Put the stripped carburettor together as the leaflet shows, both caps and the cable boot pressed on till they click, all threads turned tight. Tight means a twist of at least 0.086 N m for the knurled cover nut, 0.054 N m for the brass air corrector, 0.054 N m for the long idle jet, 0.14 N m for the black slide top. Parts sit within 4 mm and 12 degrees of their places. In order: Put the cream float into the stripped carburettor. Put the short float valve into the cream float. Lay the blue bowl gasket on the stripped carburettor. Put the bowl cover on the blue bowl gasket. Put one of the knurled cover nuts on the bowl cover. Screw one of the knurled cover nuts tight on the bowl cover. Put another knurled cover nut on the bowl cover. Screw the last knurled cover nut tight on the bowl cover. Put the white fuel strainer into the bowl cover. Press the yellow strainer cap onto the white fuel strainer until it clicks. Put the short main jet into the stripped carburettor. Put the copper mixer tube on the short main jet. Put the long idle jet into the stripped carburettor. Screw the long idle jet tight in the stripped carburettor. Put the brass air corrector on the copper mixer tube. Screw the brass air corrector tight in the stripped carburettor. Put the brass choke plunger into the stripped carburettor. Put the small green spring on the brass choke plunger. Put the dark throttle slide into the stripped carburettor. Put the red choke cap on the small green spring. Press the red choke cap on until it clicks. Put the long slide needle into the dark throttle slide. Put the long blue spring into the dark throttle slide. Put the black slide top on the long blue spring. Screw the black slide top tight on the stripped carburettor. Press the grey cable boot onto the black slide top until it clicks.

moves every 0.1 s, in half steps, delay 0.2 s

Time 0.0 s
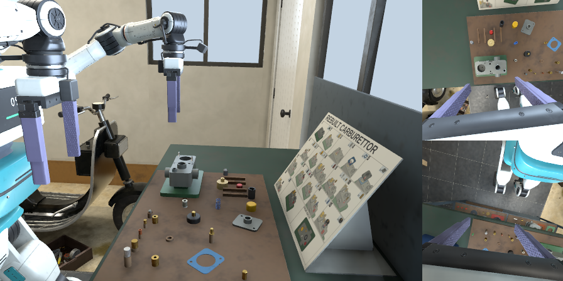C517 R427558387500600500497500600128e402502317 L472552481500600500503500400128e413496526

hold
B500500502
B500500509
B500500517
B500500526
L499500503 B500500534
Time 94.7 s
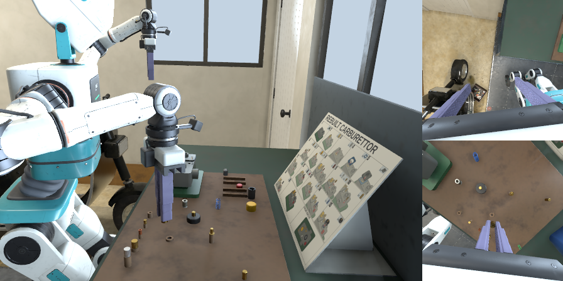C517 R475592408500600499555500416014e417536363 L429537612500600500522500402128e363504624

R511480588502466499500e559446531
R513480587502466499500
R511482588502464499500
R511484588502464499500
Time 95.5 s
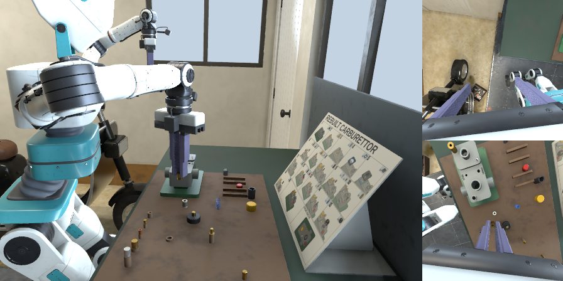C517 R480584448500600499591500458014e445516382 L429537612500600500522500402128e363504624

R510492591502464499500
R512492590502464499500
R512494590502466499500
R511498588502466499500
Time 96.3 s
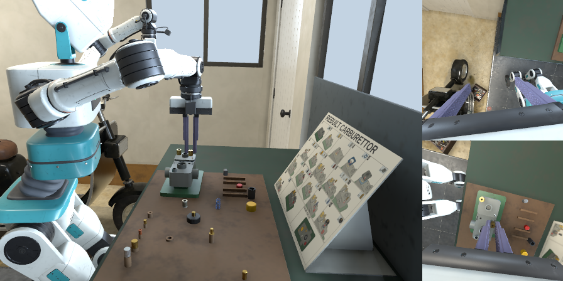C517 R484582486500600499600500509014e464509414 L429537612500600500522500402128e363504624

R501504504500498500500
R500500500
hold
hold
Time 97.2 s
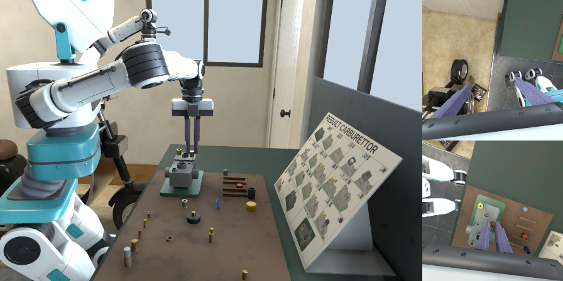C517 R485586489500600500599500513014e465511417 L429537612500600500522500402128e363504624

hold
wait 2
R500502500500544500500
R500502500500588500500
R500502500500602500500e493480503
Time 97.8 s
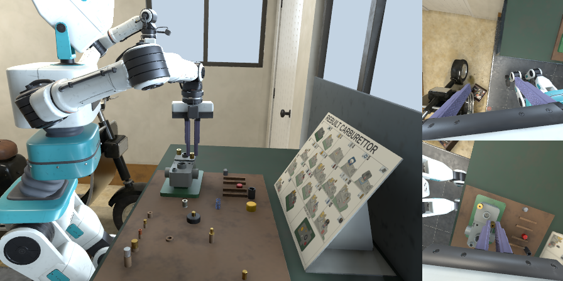C517 R485586489500600500600500508014e465510417 L429537612500600500522500402128e363504624

R500502500500602500500
R500502500500602500500
R500502500500602500500
R500502500500602500500e491476505
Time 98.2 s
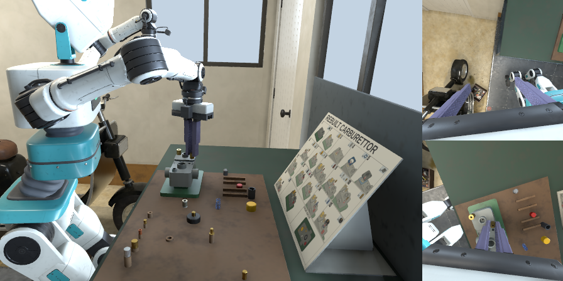C517 R485586489500600500577500436014e463507418 L429537612500600500522500402128e363504624

R500502500500602500500
R500502500500602500500
R500502500500604500500
R500502500500604500500
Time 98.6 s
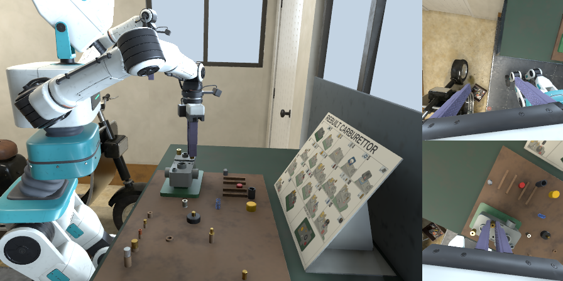C517 R485586489500600500508500400014e462502419 L429537612500600500522500402128e363504624

R500502500500602500500e486474514
R500502500500602500500
R500502500500602500500
R500502500500602500500
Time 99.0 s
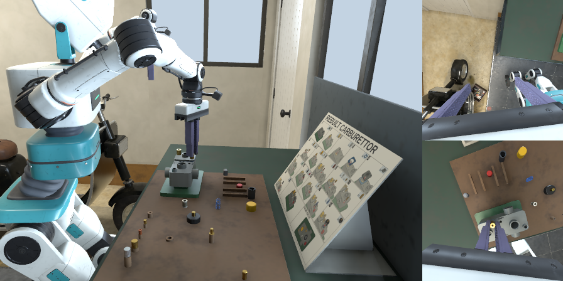C517 R485586489500600500435500424014e459497421 L429537612500600500522500402128e363504624

R500502500500594500500
R500502500500558500500
hold
hold
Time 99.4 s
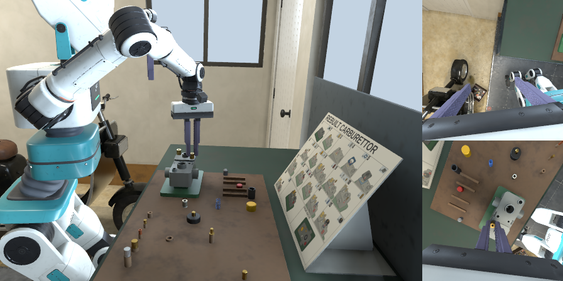C517 R485586489500600500401500486014e456492424 L429537612500600500522500402128e363504624

R500502500500500500500
hold
R500502500498500501510
R500502500498498501506
R500502500500498500500
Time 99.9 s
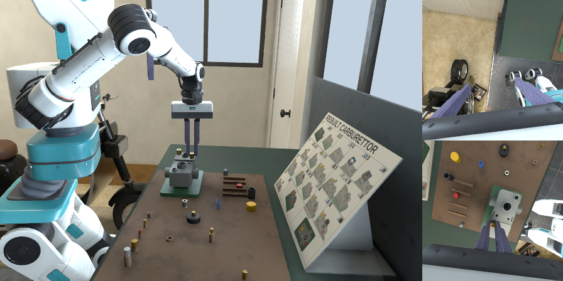C517 R485586489500600500400500490014e456492424 L429537612500600500522500402128e363504624

hold
hold
hold
R500496500500492500500
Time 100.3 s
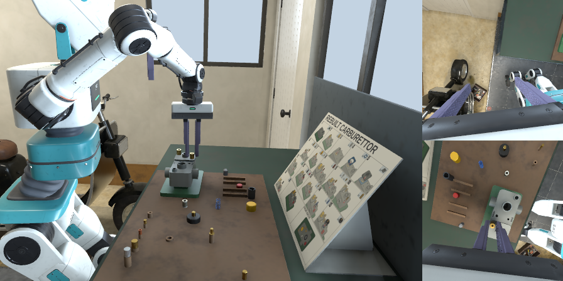C517 R485587489500600500401500490020e456492424 L429537612500600500522500402128e363504624

R500496500500454500500
R500500500500412500500
R500502500500394500500e514522486
R500500500500392500500
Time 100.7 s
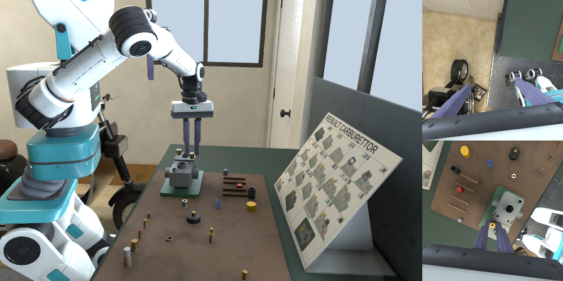C517 R485586489500600500410500456020e458495422 L429537612500600500522500402128e363504624

R500500500500392500500
R500500500500392500500
R502500499500392500500
R500500500500392500500e508520493
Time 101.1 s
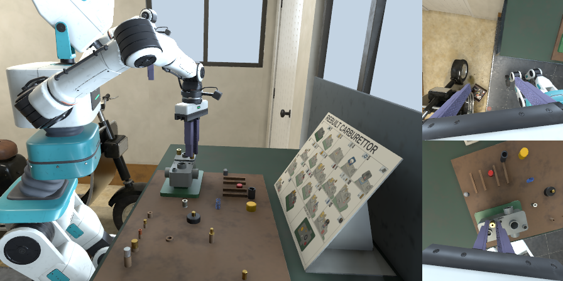C517 R485586489500600500472500404020e461500420 L429537612500600500522500402128e363504624

R500500500500392500500
R500500500500392500500
R500502500500392500500
R500502500500392500500e507516495
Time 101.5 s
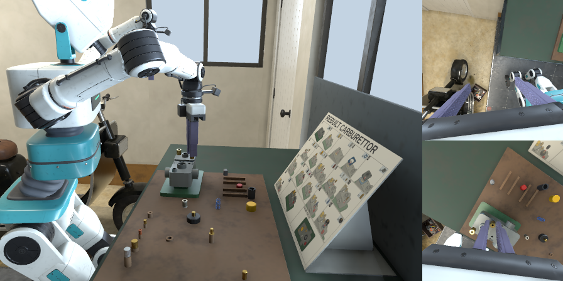C517 R485586489500600500553500415020e463506418 L429537612500600500522500402128e363504624

R500500500500392500500
R500500500500392500500
R500500500500392500500
R500500500500392500500e503512497
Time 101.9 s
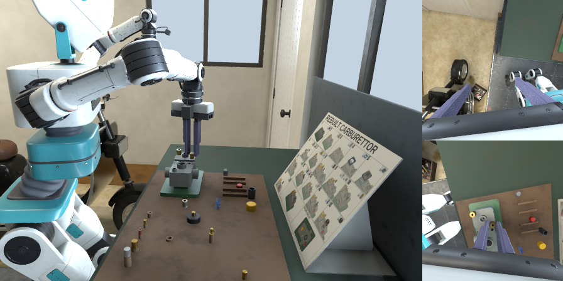C517 R485586489500600500598500482020e465510417 L429537612500600500522500402128e363504624

R500500500500392500500
R500500500500392500500
R500500500500392500500
R500500500500392500500e504512499
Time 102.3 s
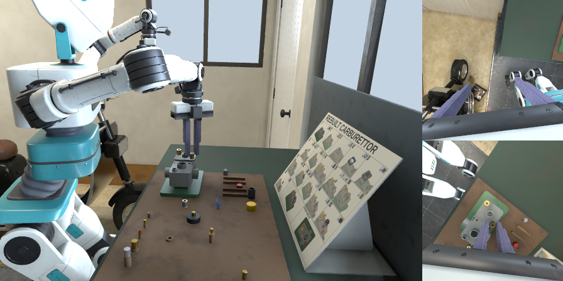C517 R485586489500600500579500561020e466513416 L429537612500600500522500402128e363504624

R500500500500392500500
R500502500500392500500
R500502500500394500500
R500500500499392498500e503508501
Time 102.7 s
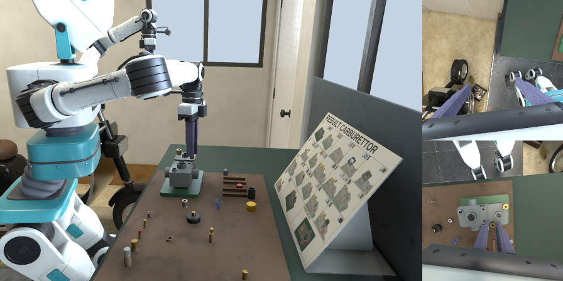C517 R485586489500600501507499600020e467517415 L429537612500600500522500402128e363504624

R500498500499392498500
R500500500498400501500
R500502500498438501500
hold
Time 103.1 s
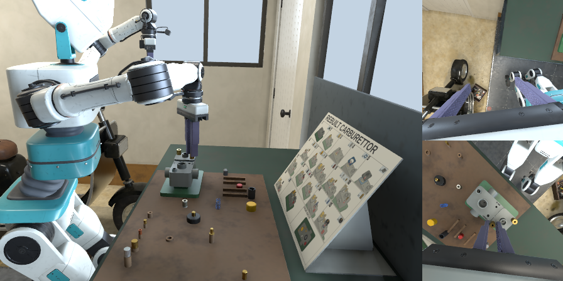C517 R485586489500600500433500574020e467520415 L429537612500600500522500402128e363504624

R500500500500498500500
R500500500500500500480
hold
hold
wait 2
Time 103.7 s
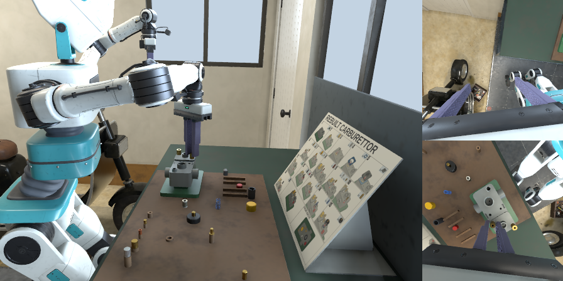C517 R485586489500600500426500568020e467520416 L429537612500600500522500402128e363504624

hold
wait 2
R500500500500546500500
R500500500500592500500e496484501
R500500500500608500500
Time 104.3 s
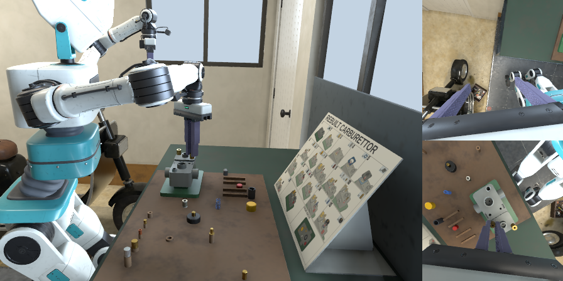C517 R485586489500600500430500571014e467520416 L429537612500600500522500402128e363504624

R500500500500608500500
R500500500500608500500
R500500500500608500500e496484500
R500500500500608500500
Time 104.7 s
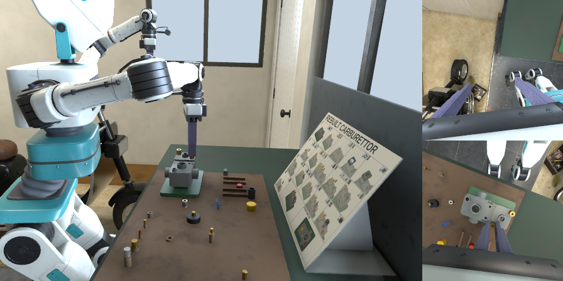C517 R485586489500600500505500600014e467517416 L429537612500600500522500402128e363504624

R500500500500608500500
R500500500500608500500e494482500
R500498500500608500500
R500498500500608500500
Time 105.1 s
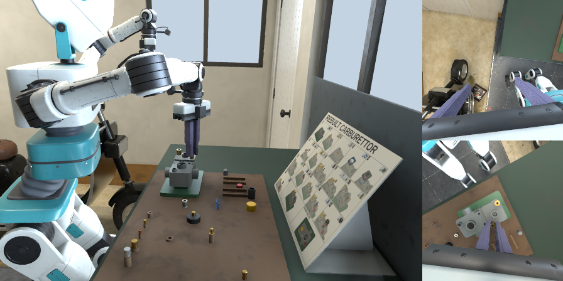C517 R485586489500600500577500563014e466513416 L429537612500600500522500402128e363504624

R500498500500608500500
R500498500500608500500e493478503
R500498500500608500500
R500498500500608500500
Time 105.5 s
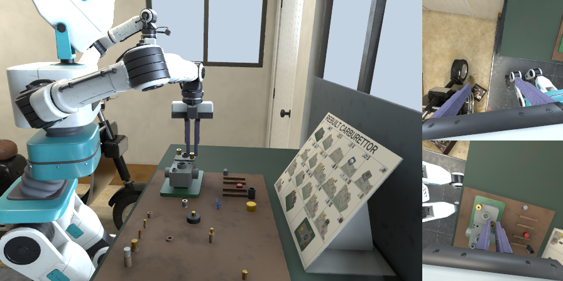C517 R485586489500600500599500485014e464509417 L429537612500600500522500402128e363504624

R500498500500608500500
R500498500500608500500e490476508
R500498500500608500500
R500498500500608500500
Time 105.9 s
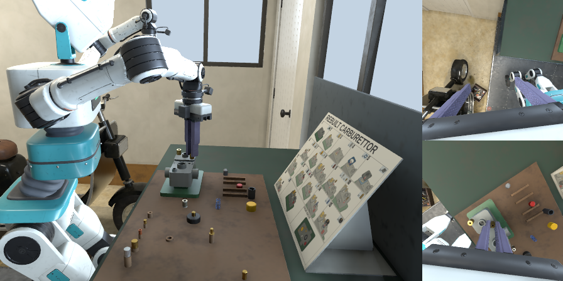C517 R485586489500600500556500417014e463505418 L429537612500600500522500402128e363504624

R500498500500608500500
R500498500500608500500e489472511
R500498500500608500500
R500498500500608500500
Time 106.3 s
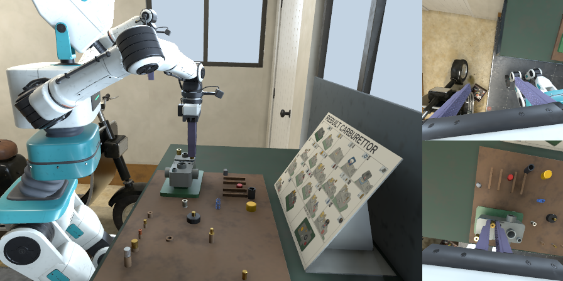C517 R485586489500600500475500403014e461500420 L429537612500600500522500402128e363504624

R500498500500608500500
R500498500500608500500
R500498500500602500510e484472519
R500498500500562500506
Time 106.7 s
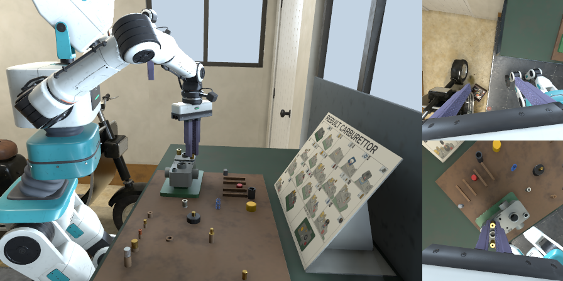C517 R485586489500600500412500453014e458495422 L429537612500600500522500402128e363504624

R500498500500520500500
hold
hold
hold
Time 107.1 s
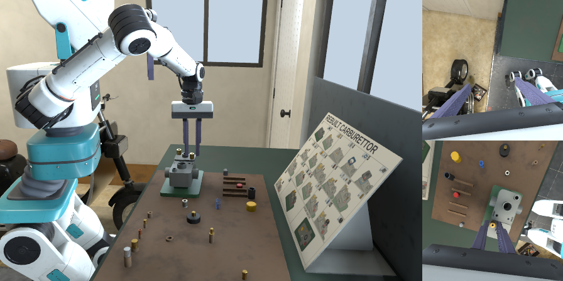C517 R485586489500600500401500490024e456492424 L429537612500600500522500402128e363504624

hold
hold
R500500500500454500500
R500500500500408500500
R500502500498392501500
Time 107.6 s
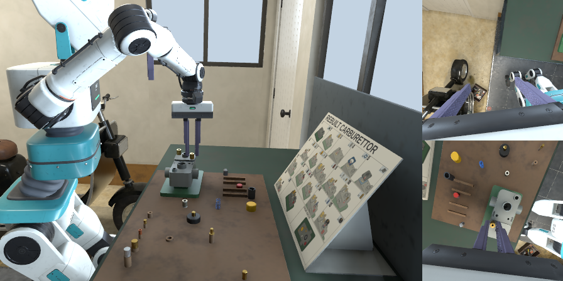C517 R485586489500600500403500475020e457493423 L429537612500600500522500402128e363504624

R500500500500392500500
R500500500500392500500
R500500500500392500500e510520492
R500500500500392500500
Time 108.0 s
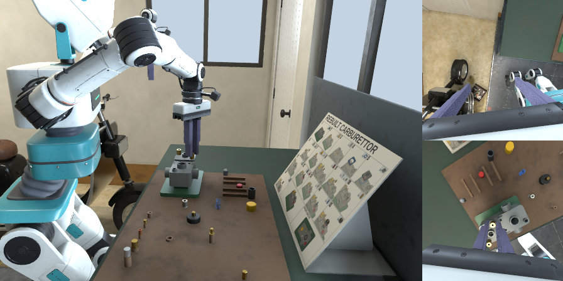C517 R485586489500600500453500412020e461500420 L429537612500600500522500402128e363504624

R500500500500392500500
R499502498500392500500
R500500500502392499500e505516492
R500500500502392499500
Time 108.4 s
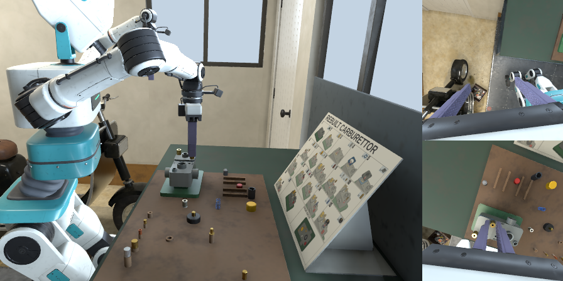C517 R485586488500600500534500406020e463505418 L429537612500600500522500402128e363504624

R500500500500392500500
R500500500500392500500
R500500500500392500500
R500500500500392500500e506514498
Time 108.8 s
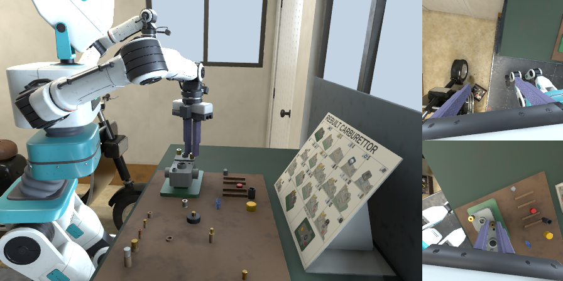C517 R485586489500600500593500462020e464509417 L429537612500600500522500402128e363504624

R500500500500392500500
R500502500500392500500
R500502500500392500500
R500500500500392500500e502510499
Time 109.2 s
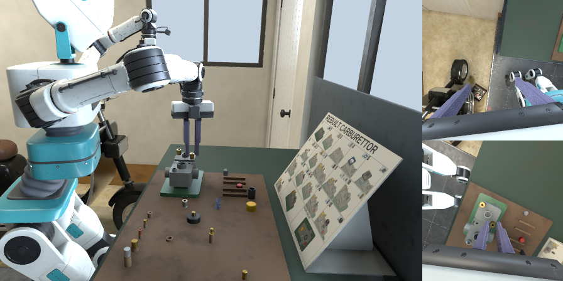C517 R485586489500600500590500543020e466513416 L429537612500600500522500402128e363504624

R500500500500392500500
R500498500500392500500
R500500500500392500500
R500500500500392500500e504512499
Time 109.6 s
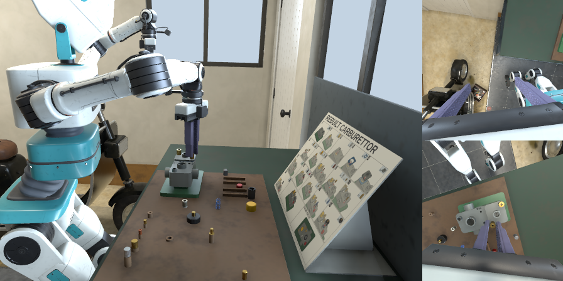C517 R485586489500600500528500596020e466516416 L429537612500600500522500402128e363504624

R500500500499392498500
R501500502499392498500
R500502500500400500500e503510501
R500500500500438500500
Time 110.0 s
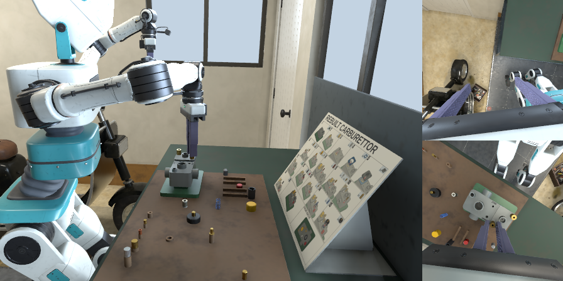C517 R485586489500600500448500585020e467520415 L429537612500600500522500402128e363504624

hold
R500500500
R500500500500500500480
hold
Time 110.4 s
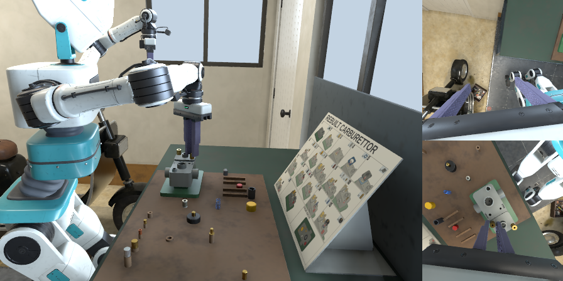C517 R485586489500600500426500568020e467520415 L429537612500600500522500402128e363504624

hold
hold
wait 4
R500500500500546500500
R500500500500594500500
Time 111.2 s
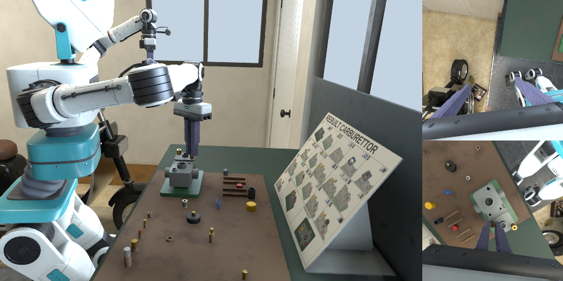C517 R485586489500600500426500568014e467520415 L429537612500600500522500402128e363504624

R500500500500608500500e496484501
R500500500500608500500
R500500500501608502500
R500500500501608502500e496484501
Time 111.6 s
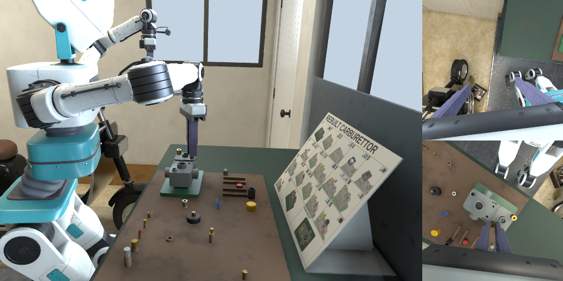C517 R485586489500600500484500599014e467517416 L429537612500600500522500402128e363504624

R500500500500608500500
R500500500500608500500
R500500500500608500500
R500500500500608500500e494482502
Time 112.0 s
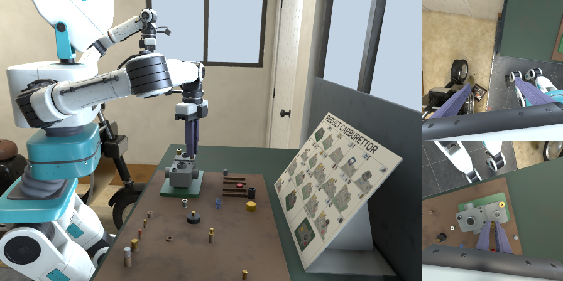C517 R485586489500600500563500578014e466514416 L429537612500600500522500402128e363504624

R500500500500608500500
R500500500500608500500
R500500500500608500500e493480505
R500500500500608500500
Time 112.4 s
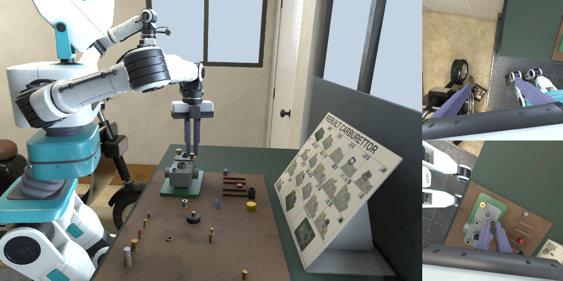C517 R485586489500600500600500506014e465511416 L429537612500600500522500402128e363504624

R500500500500608500500
R500500500500608500500
R500500500500608500500e491478505
R500500500500608500500
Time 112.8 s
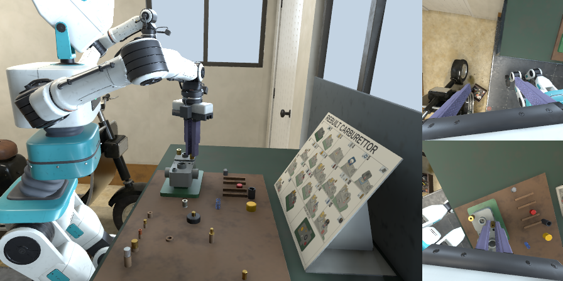C517 R485586489500600500571500430014e464507417 L429537612500600500522500402128e363504624

R500500500500608500500
R500500500500608500500e490476506
R500500500500608500500
R500500500500608500500
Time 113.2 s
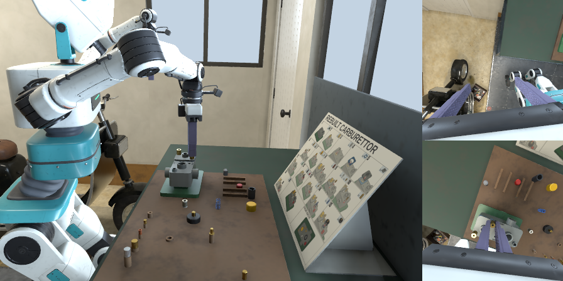C517 R485586489500600500496500400014e461502419 L429537612500600500522500402128e363504624

R500500500500608500500e487472511
R500500500500608500500
R500500500500608500500
R500500500500600500510
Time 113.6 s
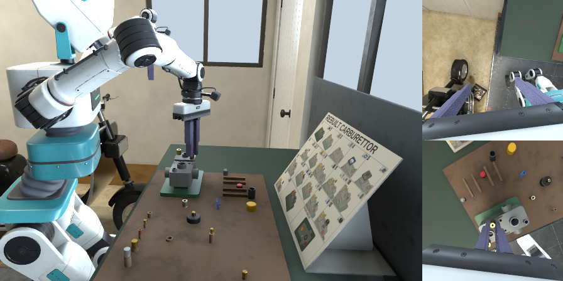C517 R485586489500600500423500436014e459496422 L429537612500600500522500402128e363504624

R500500500500562500506
hold
R500500500500502500500
hold
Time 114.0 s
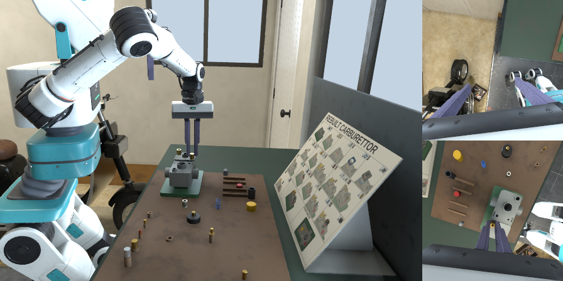C517 R485586489500600500401500490024e457493423 L429537612500600500522500402128e363504624

hold
hold
hold
R500500500500454500500
R500500500500408500500
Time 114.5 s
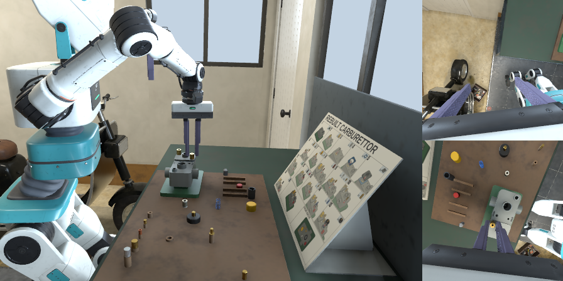C517 R485586489500600500401500490020e457493423 L429537612500600500522500402128e363504624

R500500500500394500500e510522487
R500500500500392500500
R500498500500392500500
R502500499500392500500
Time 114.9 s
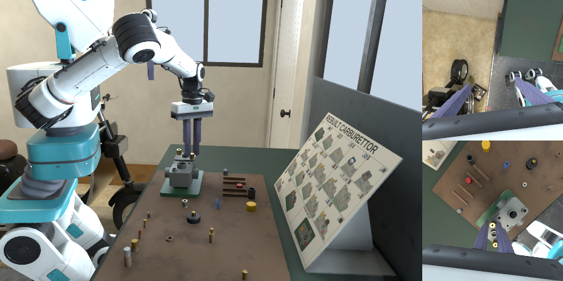C517 R485586489500600500428500431020e460498421 L429537612500600500522500402128e363504624

R500502500500392500500
R500500500500392500500e508518493
R500500500500392500500
R500500500500392500500
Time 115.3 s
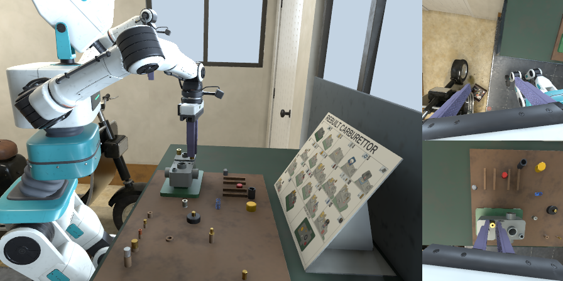C517 R485586489500600500503500400020e462504418 L429537612500600500522500402128e363504624

R500500500502392499500
R500500500500392500500e505514496
R500500500500392500500
R499500503500392500500
